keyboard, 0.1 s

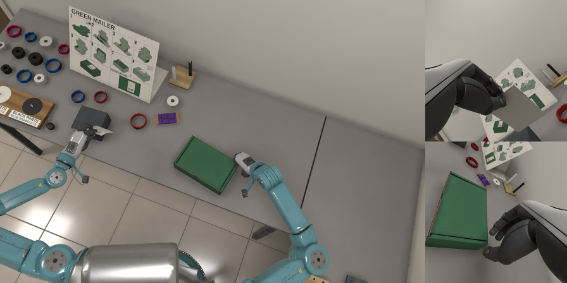R 173 1216 363, 0 100 0, -48 0 88, 24, tips 15 28 124, 21 66 125, 4 66 125. L -388 1183 491, 24 67 70, -24 74 -63, 0, tips 16 -42 124, 22 -51 125, 5 -52 125. Base. Camera 1381, 5 93 36, 100 -5 0

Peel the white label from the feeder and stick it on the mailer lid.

R> z2 L> d23 s4 e1 thumb 0 -1 -1 index 0 1 -1 middle 0 2 -1
